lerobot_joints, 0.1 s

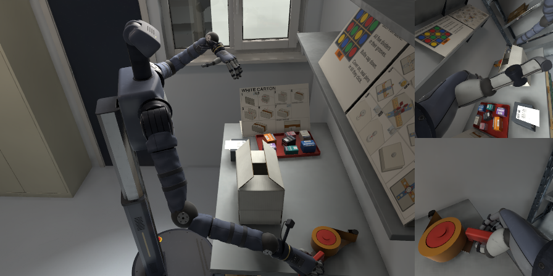R joints 3 33 8 61 38 -18 54, 549 -563 39, 64 31 -71, 43 -90 0, 31, tips 15 23 124, 21 67 125, 4 70 125, -13 67 122, -28 68 109. L joints 42 64 -16 109 112 -78 -34, 466 260 454, 11 -27 -96, -34 89 -29, 87, tips 122 -4 33, 21 -105 124, 4 -106 125, -12 -107 121, -29 -103 103. Torso joints 902. Base. Camera 86 -1143 1095, 14 81 -57, 97 -22 -8
{"right_j1.pos": 3.1, "right_j2.pos": 33.5, "right_j3.pos": 8.3, "right_j4.pos": 61.4, "right_j5.pos": 38.5, "right_j6.pos": -18.1, "right_j7.pos": 54.0, "right_grip.pos": 32, "right_thumb_x.pos": 15.2, "right_thumb_y.pos": 23.1, "right_thumb_z.pos": 124.2, "right_index_x.pos": 20.9, "right_index_y.pos": 67.3, "right_index_z.pos": 125.3, "right_middle_x.pos": 4.4, "right_middle_y.pos": 70.2, "right_middle_z.pos": 124.7, "right_ring_x.pos": -12.7, "right_ring_y.pos": 66.8, "right_ring_z.pos": 121.9, "right_little_x.pos": -27.7, "right_little_y.pos": 67.9, "right_little_z.pos": 109.0, "left_j1.pos": 42.2, "left_j2.pos": 64.5, "left_j3.pos": -16.0, "left_j4.pos": 108.9, "left_j5.pos": 111.7, "left_j6.pos": -78.3, "left_j7.pos": -33.7, "left_grip.pos": 91, "left_thumb_x.pos": 122.4, "left_thumb_y.pos": -3.6, "left_thumb_z.pos": 32.9, "left_index_x.pos": 20.6, "left_index_y.pos": -105.3, "left_index_z.pos": 124.4, "left_middle_x.pos": 4.2, "left_middle_y.pos": -106.1, "left_middle_z.pos": 125.2, "left_ring_x.pos": -12.2, "left_ring_y.pos": -106.6, "left_ring_z.pos": 121.4, "left_little_x.pos": -29.0, "left_little_y.pos": -102.9, "left_little_z.pos": 102.8, "t1.pos": 901.5, "forward.pos": 0.0, "left.pos": 0.0, "turn_left.pos": 0.0}

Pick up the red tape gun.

{"right_j1.pos": 3.2, "right_j2.pos": 33.4, "right_j3.pos": 8.2, "right_j4.pos": 61.0, "right_j5.pos": 38.5, "right_j6.pos": -17.8, "right_j7.pos": 53.8, "right_grip.pos": 24, "right_thumb_x.pos": 15.2, "right_thumb_y.pos": 27.0, "right_thumb_z.pos": 124.2, "right_index_x.pos": 20.9, "right_index_y.pos": 62.3, "right_index_z.pos": 125.3, "right_middle_x.pos": 4.4, "right_middle_y.pos": 66.2, "right_middle_z.pos": 124.7, "right_ring_x.pos": -12.7, "right_ring_y.pos": 60.8, "right_ring_z.pos": 121.9, "right_little_x.pos": -27.8, "right_little_y.pos": 62.9, "right_little_z.pos": 109.0, "left_j1.pos": 42.1, "left_j2.pos": 64.6, "left_j3.pos": -15.9, "left_j4.pos": 108.9, "left_j5.pos": 111.8, "left_j6.pos": -78.3, "left_j7.pos": -33.8, "left_grip.pos": 91, "left_thumb_x.pos": 122.5, "left_thumb_y.pos": -3.2, "left_thumb_z.pos": 33.7, "left_index_x.pos": 20.7, "left_index_y.pos": -105.5, "left_index_z.pos": 124.4, "left_middle_x.pos": 3.9, "left_middle_y.pos": -105.7, "left_middle_z.pos": 125.5, "left_ring_x.pos": -12.6, "left_ring_y.pos": -106.9, "left_ring_z.pos": 121.5, "left_little_x.pos": -28.1, "left_little_y.pos": -104.4, "left_little_z.pos": 102.2, "t1.pos": 901.5, "forward.pos": 0.0, "left.pos": 0.0, "turn_left.pos": 0.0}
